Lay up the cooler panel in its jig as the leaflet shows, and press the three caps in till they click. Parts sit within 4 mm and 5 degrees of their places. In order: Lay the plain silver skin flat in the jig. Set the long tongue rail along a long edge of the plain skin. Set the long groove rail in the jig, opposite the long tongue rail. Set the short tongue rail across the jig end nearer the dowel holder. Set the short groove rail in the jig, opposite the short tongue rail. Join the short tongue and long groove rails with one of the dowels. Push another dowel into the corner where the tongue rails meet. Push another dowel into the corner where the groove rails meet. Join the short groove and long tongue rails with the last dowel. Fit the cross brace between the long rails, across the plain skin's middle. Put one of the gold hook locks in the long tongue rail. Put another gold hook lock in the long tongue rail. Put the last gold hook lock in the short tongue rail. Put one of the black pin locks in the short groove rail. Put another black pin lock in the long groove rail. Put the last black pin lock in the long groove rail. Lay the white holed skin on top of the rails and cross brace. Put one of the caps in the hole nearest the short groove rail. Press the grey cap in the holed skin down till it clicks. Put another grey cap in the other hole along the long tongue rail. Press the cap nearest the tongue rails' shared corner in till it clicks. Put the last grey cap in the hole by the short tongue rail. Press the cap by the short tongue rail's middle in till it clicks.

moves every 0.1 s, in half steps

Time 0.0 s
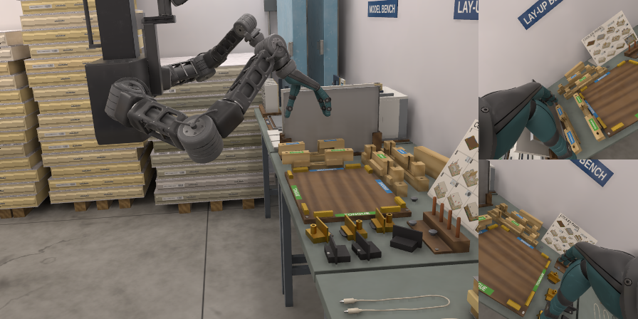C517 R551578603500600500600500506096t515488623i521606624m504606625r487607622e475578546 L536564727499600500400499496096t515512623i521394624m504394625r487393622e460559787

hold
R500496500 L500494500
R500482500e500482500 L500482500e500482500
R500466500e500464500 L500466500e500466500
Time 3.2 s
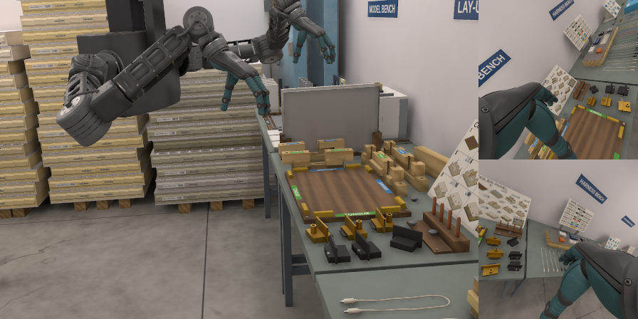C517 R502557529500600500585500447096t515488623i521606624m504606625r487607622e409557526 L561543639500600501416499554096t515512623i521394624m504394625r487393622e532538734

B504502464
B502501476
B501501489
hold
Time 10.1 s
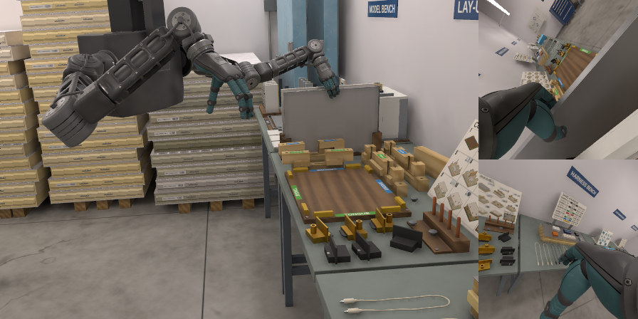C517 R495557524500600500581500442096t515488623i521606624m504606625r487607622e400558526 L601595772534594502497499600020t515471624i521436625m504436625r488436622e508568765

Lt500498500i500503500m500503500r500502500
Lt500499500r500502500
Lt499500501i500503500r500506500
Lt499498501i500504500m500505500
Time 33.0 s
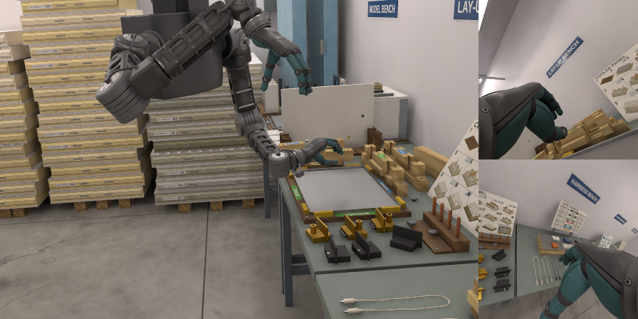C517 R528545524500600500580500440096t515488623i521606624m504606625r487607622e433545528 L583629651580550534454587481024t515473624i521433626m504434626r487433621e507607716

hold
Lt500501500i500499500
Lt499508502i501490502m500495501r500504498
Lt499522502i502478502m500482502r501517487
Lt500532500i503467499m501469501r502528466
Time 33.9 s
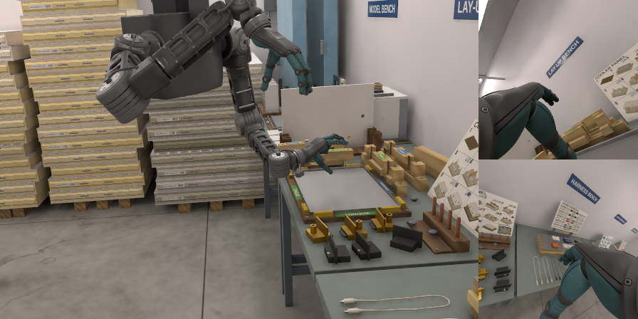C517 R528545524500600500580500440096t515488623i521606624m504606625r487607622e433545528 L583629651580550534454587481096t515511623i524395624m506394625r490460568e507607716

Li500499500
Lr500500499
hold
hold
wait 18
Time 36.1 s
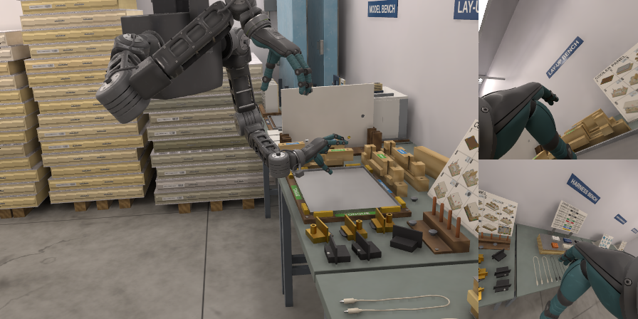C517 R528545524500600500580500440096t515488623i521606624m504606625r487607622e433545528 L583629651580550534454587481096t515512623i524394624m506394625r490460566e507607716

L516500512498502510500t500496501i500502501m500502500
L535500526495506519500t500482502i500512501m500512500
L558500547494510531500
L573502557492512541500t500486501i500512500m500512500
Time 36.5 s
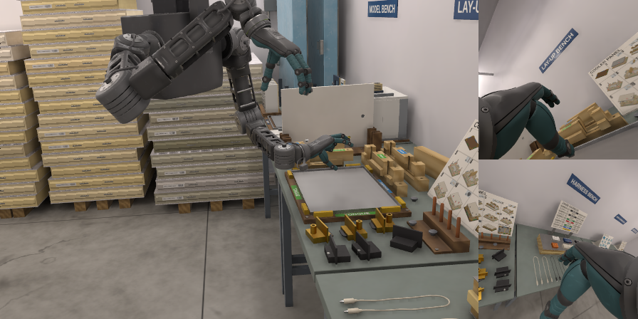C517 R528545524500600500580500440096t515488623i521606624m504606625r487607622e433545528 L590630657573562529441579481079t515498625i523405626m506403625r490460566e509606723

L583502564490514546500t500488500i500511500m500512500
L588500566489516549500t500494500i500512500m500512500e537470569
L589500568487516550500t500494500i500510500m500511500e547466562
L591502567487514550500t500488499i500502500m500503500r500500499e552464554
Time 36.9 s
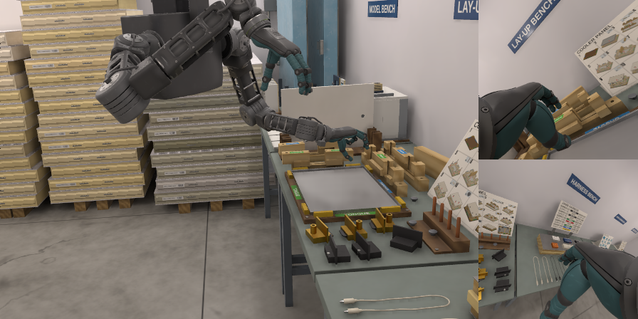C517 R528545524500600500580500440096t515488623i521606624m504606625r487607622e433545528 L608631671549586516416551484055t515488625i523418626m506417625r490460566e516600737

L587504564487514550500t500498500i500502500m500503500r500501500e559460544
L587504564489516549500t500490498i500508499m500507498r500500499
L587502562489516549500t500504500i500502500m500502500r500500501
L580504557489514544500
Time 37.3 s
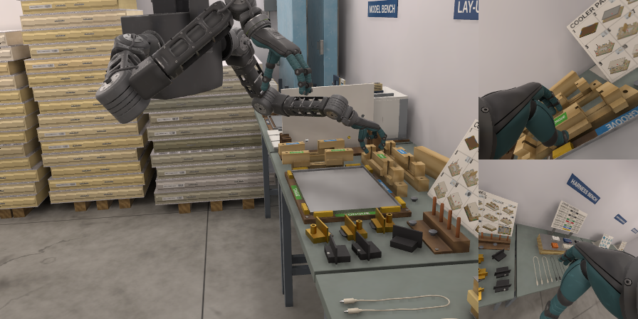C517 R528545524500600500580500440096t515488623i521606624m504606625r487607622e433545528 L626633684516599505402516491041t515480624i523424625m506423624r490460565e530591745

L554508538491508530500
L523516518496504515500
L505518507497502508500
L504512505
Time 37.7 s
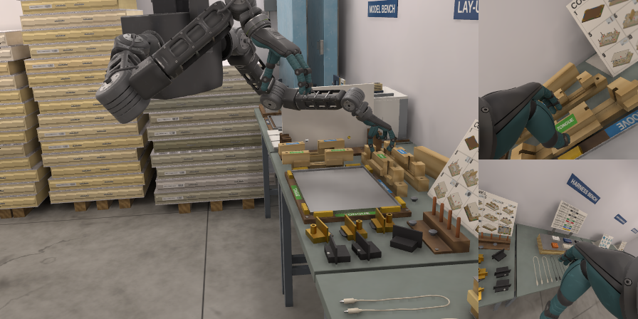C517 R528545524500600500580500440096t515488623i521606624m504606625r487607622e433545528 L633635689500600500400501496049t515485624i524421626m506421625r490460566e536587745

hold
hold
L499502498
hold
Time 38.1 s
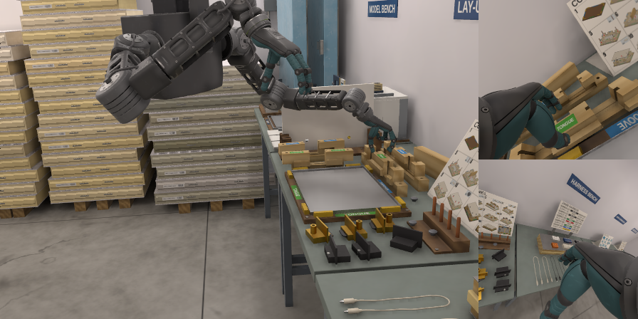C517 R528545524500600500580500440096t515488623i521606624m504606625r487607622e433545528 L634636690500600500400500496049t515485624i524421626m506421625r490460566e536587745

hold
hold
L500512500
L500524500
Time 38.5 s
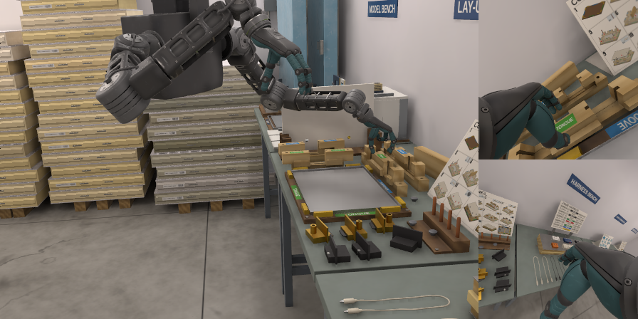C517 R528545524500600500580500440096t515488623i521606624m504606625r487607622e433545528 L634638690500600500400500496049t515485624i524421626m506421625r490460566e536588744

L497534499499500503500
L497536499
L500528500
L501520502t500495500i500505500m500505500
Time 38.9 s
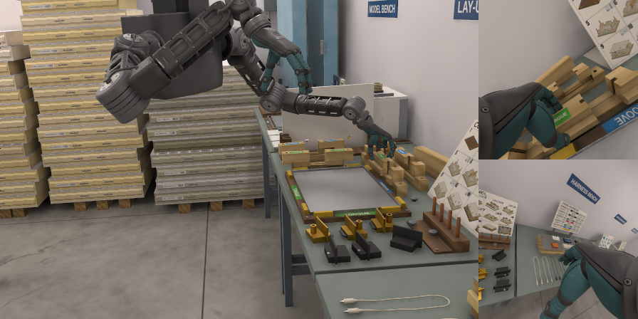C517 R528545524500600500580500440096t515488623i521606624m504606625r487607622e433545528 L633644690499600500400499496049t515485624i524421626m506421625r490460566e536589743

L500512500
L500506500i500505500m500505500
L500504500t500497500r500500499
Lt500488498i500507499m500506498r500500497
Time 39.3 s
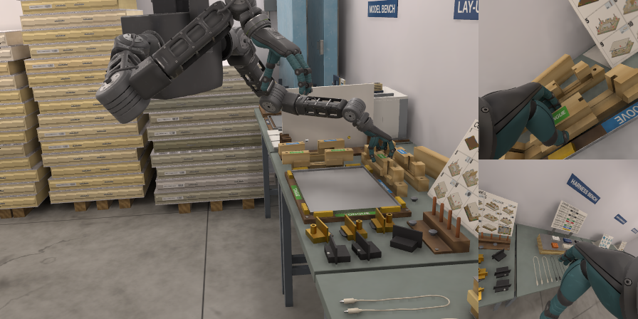C517 R528545524500600500580500440096t515488623i521606624m504606625r487607622e433545528 L634646690499600500400499495038t515480624i523427626m506427625r490460566e535590742

Lt500497499i500503499m500502499r500500499
Lt500490498i500507499m500506499r500500499
Lt502481494i499512497m500511497r500499498
Lt503467487i498519495m499517494r500500497
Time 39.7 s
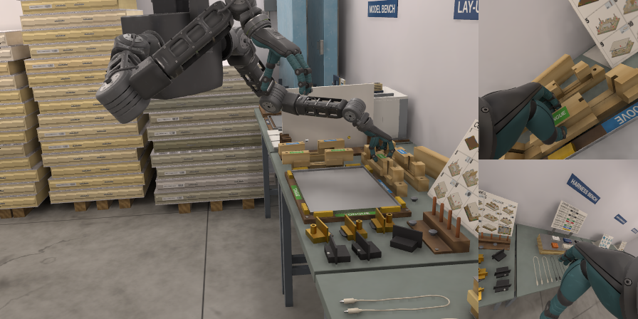C517 R528545524500600500580500440096t515488623i521606624m504606625r487607622e433545528 L634646690499600500400499495025t516472623i524432625m506431624r490459563e535590742

Lt504465485i497519494m499518493r500500497
Lt504464484i497521493m499519492r500500497
Li498522493m500520492r500500497
hold
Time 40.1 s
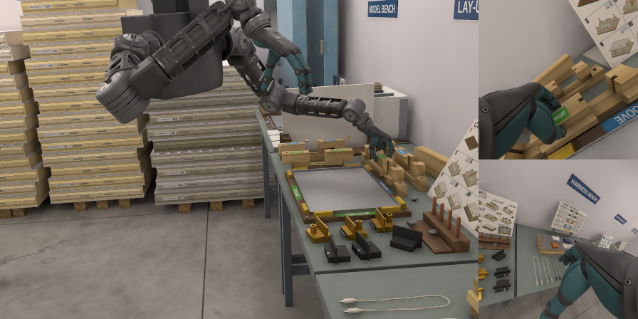C517 R528545524500600500580500440096t515488623i521606624m504606625r487607622e433545528 L634646690499600500400499496024t515471623i524433625m507432624r490459560e535590742

Lr500499497
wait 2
Lt504463483r500499499
hold
L498500496
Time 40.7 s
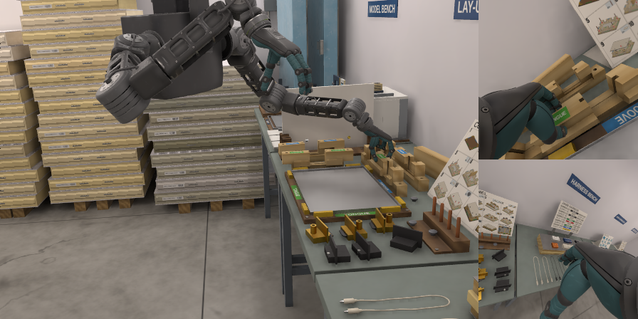C517 R528545524500600500580500440096t515488623i521606624m504606625r487607622e433545528 L634646690499600500400499495023t516472623i525433625m507433624r490458557e535590742

hold
hold
hold
L500490500
L500478500
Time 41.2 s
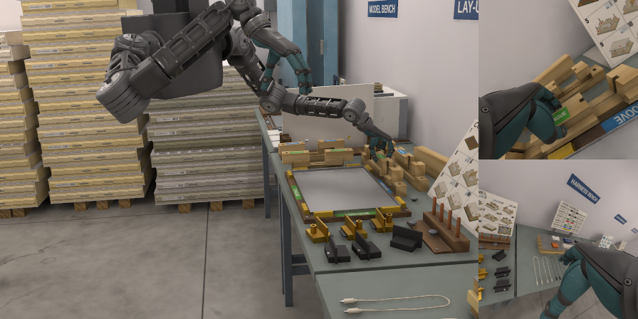C517 R528545524500600500580500440096t515488623i521606624m504606625r487607622e433545528 L633645689499600500400499495024t516472623i525433625m507433624r490458557e535590742

L502462499
L503450501
L500436500e511482519
L497428499e512480521
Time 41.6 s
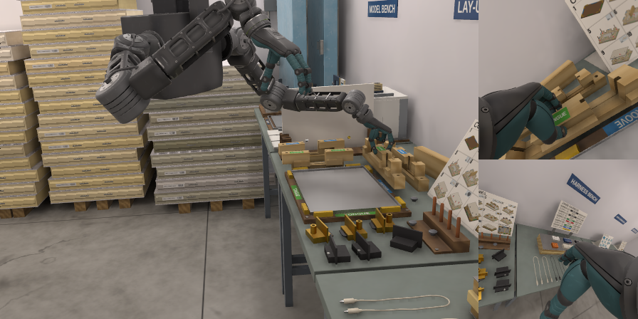C517 R528545524500600500580500440096t515488623i521606624m504606625r487607622e433545528 L633638689499600500400499496024t515472623i525433625m507433625r490458557e537587745

L492426497t505462482i496520493r500499499e509482516
L483428492e504486514
L466432482e499490513
L452436475
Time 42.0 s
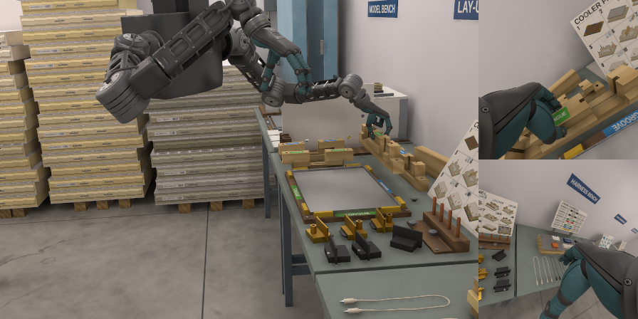C517 R528545524500600500580500440096t515488623i521606624m504606625r487607622e433545528 L629621687500600500400499496024t515472623i524433625m507433625r490457556e537584748

L433452468
L418468462500502500500
L409484457
L408492455
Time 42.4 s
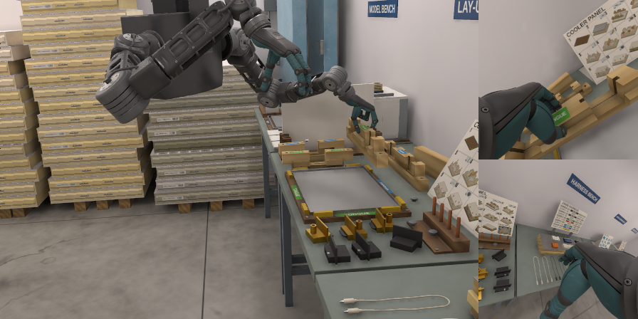C517 R528545524500600500580500440096t515488623i521606624m504606625r487607622e433545528 L612613680500600500400500496024t515472623i524433625m507433625r490457556e533586750

L407498453
L408498455e480516494
L408500455e482514493
L408498455e483518486
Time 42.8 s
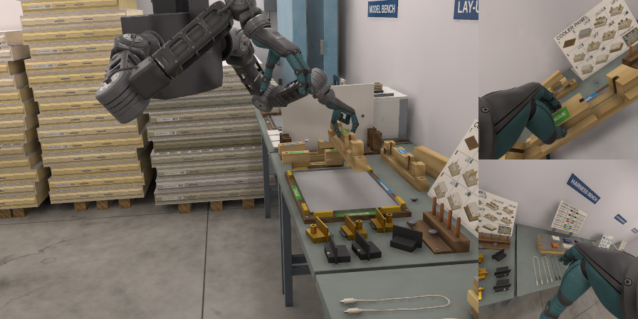C517 R528545524500600500580500440096t515488623i521606624m504606625r487607622e433545528 L591613670500600500400500496024t515472623i524433625m507433625r490457556e528590748

L408498455
L406498456
L408500455
L411504456
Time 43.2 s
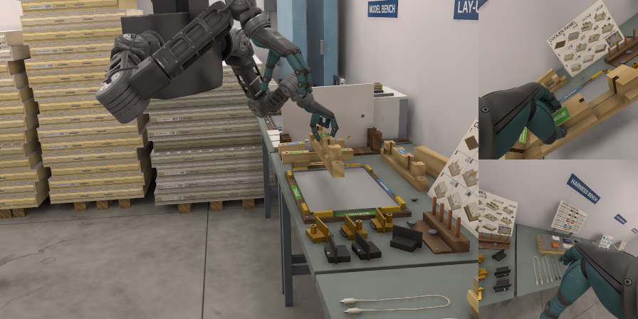C517 R528545524500600500580500440096t515488623i521606624m504606625r487607622e433545528 L571614660500600500400500496024t515472623i524433625m507433625r490457556e523595743

L420518461500502500500
L433534468e478514486
L456544480t506462482m498519492e482508495
L475548487e484504503
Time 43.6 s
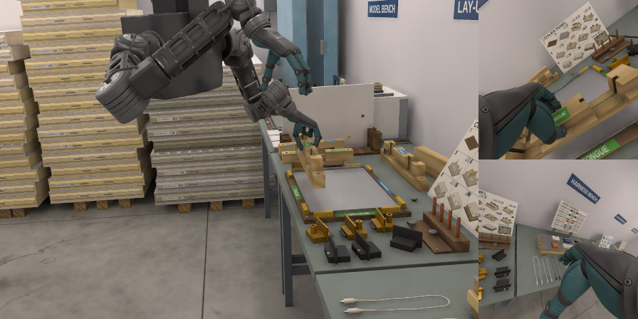C517 R528545524500600500580500440096t515488623i521606624m504606625r487607622e433545528 L556620654500600500400500497024t516472623i524433625m507433625r490457556e518598740

L489550494
L496550500
L500542500
L500530500
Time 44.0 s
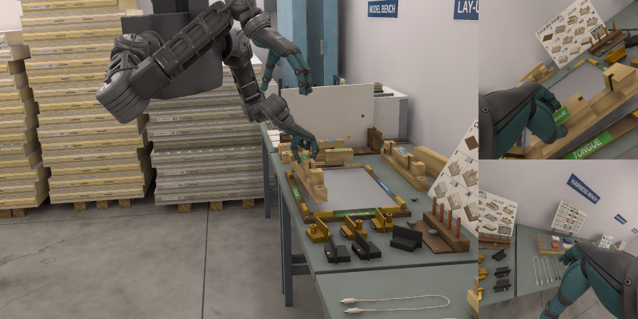C517 R528545524500600500580500440096t515488623i521606624m504606625r487607622e433545528 L555631653500600500400500497023t517472623i523433625m506434625r490457556e515598742

L502518499500500500500
L500510500
L500502500
L500500500
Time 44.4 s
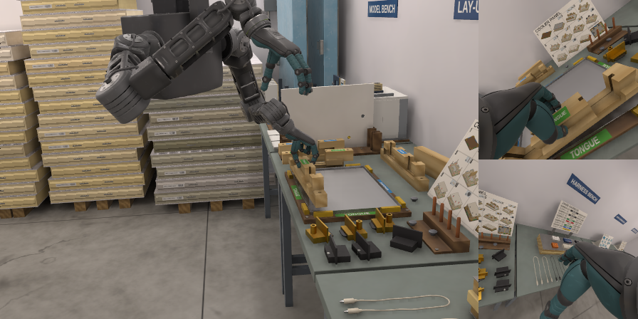C517 R528545524500600500580500440096t515488623i521606624m504606625r487607622e433545528 L554635653500600500400500497023t517472623i523433625m506434625r490457556e514598742

hold
Lt503462482m499517492
hold
hold
hold
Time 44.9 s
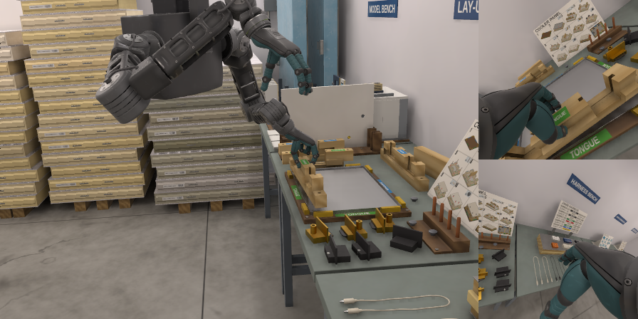C517 R528545524500600500580500440096t515488623i521606624m504606625r487607622e433545528 L555635653500600500400500497023t517472623i523433625m505434625r490457556e514598742

hold
L503496501
hold
hold
Lt502463482
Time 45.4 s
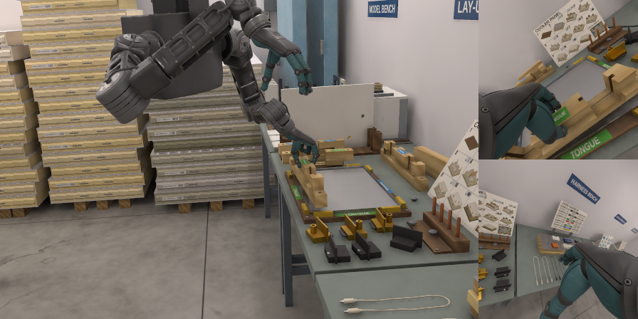C517 R528545524500600500580500440096t515488623i521606624m504606625r487607622e433545528 L555635653500600500400500497023t517472623i523433625m505434625r490457556e514598742

hold
hold
L502506499503506501500
L504514498503510503500
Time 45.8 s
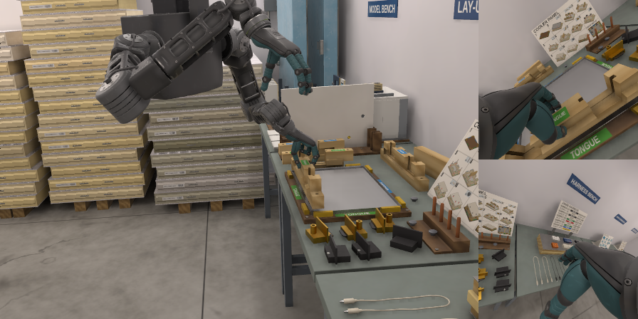C517 R528545524500600500580500440096t515488623i521606624m504606625r487607622e433545528 L555636653499600501400499500023t515472623i523433625m505433625r490457556e515598742

L504514498503508503500
L501508497
L497506497496500500500
L496506502494500501500
